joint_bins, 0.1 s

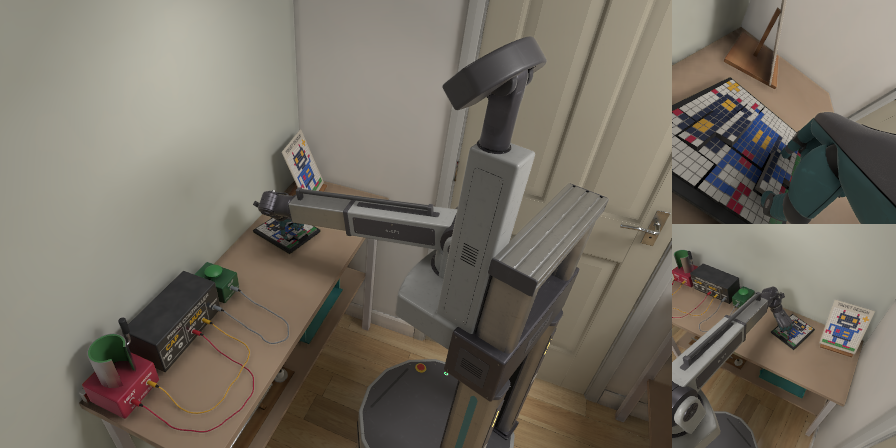R joints -18 81 184 -35 -91 107, 695 95 49, 0 0 -100, 6 -100 0, 24, tips 15 14 122, 16 75 123, 7 32 70, -8 28 64, -17 31 56. Torso joints 703. Base. Camera -411 1045 1227, 53 -58 -62, -73 -68 1

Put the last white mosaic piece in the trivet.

128 128 133 129 122 125 25 128 128 128 128 128 128 128 128 128 128 128 128 128 128 128 128 128 128 128
